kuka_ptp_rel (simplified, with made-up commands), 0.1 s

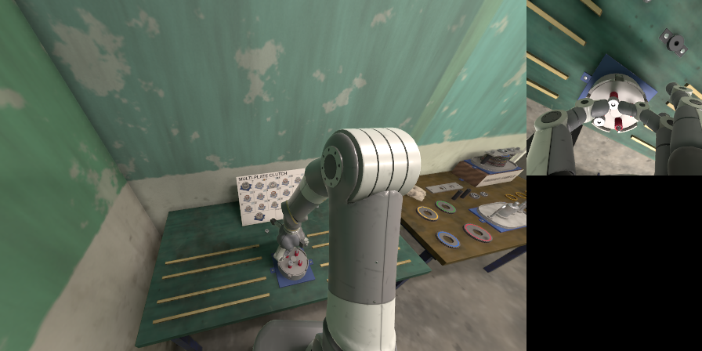R joints -5 23 5 132 -11 29 50, 442 62 95, 0 0 -100, 71 -70 0, 12, tips 0 -20 159, 30 95 176, 0 16 161, -30 95 176. Torso joints 803. Base. Camera 26 159 864, 78 2 -63, 3 -100 0

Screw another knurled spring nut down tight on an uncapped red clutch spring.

PTP_REL {A1 -2.94, A2 0.03, A3 -3.13, A4 -0.01, A5 2.42, A6 0.05, A7 9.11}
GRIP(0.0)
